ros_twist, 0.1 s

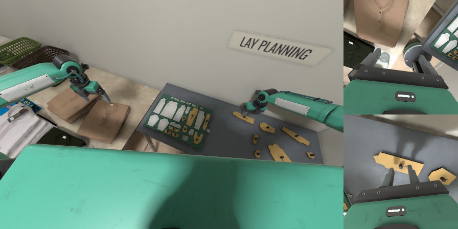R 579 -499 45, 0 0 -100, 2 -100 0, 39. L 485 438 250, 0 0 -100, 0 -100 0, 110. Base. Camera 123 5 746, 52 4 -86, 7 -100 0

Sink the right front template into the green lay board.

right_twist: {linear: {x: 0.000, y: 0.008, z: -0.045}, angular: {x: 0.00, y: 0.00, z: 0.00}}
right_gripper: {position: 0.039}
left_twist: {linear: {x: 0.000, y: 0.000, z: 0.000}, angular: {x: 0.00, y: 0.00, z: 0.00}}
left_gripper: {position: 0.110}
cmd_vel: {linear: {x: 0.000, y: 0.000}, angular: {z: 0.00}}
